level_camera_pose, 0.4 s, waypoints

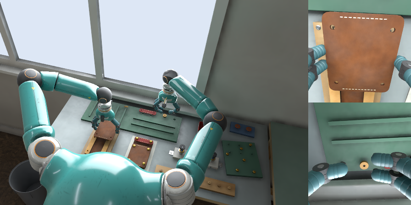R 130 1049 967, 0 100 -1, -97 0 24, 29, tips 0 -24 130, 12 22 131, -12 22 131. L -162 1097 882, 0 100 2, 97 1 -24, 91, tips 0 56 145, 12 -52 147, -12 -52 147. Base. Camera 1158, 5 71 70, 100 -7 0
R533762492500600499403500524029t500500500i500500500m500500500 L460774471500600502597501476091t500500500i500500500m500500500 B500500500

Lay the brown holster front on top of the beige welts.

R533762492500600500403500524028 L452775453499600501597501475076t500488500i500509500m500510500
